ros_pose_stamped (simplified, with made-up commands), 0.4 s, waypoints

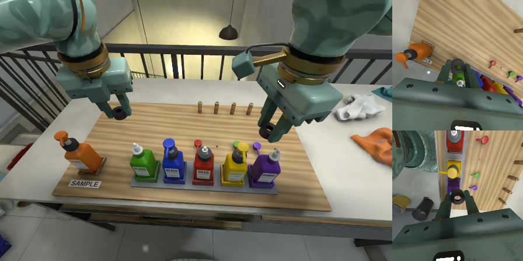R 397 -135 226, 1 0 -100, 96 27 1, 31. L 458 197 205, 13 3 -99, 25 -97 0, 31. Base. Head 2 50. Camera 189 3 464, 64 2 -77, 4 -100 0
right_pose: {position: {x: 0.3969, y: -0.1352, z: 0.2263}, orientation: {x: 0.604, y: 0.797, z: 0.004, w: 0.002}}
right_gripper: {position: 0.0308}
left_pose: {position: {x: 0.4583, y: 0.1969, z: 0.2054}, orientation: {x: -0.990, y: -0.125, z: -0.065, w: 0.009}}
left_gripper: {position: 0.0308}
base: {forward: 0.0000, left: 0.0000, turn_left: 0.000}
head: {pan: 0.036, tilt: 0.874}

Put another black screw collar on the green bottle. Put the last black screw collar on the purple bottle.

right_pose: {position: {x: 0.3821, y: -0.1708, z: 0.2235}, orientation: {x: 0.512, y: 0.859, z: -0.003, w: 0.001}}
right_gripper: {position: 0.0225}
left_pose: {position: {x: 0.3888, y: 0.1501, z: 0.2245}, orientation: {x: -0.990, y: -0.125, z: -0.060, w: 0.005}}
left_gripper: {position: 0.0222}
base: {forward: 0.0001, left: -0.0002, turn_left: 0.000}
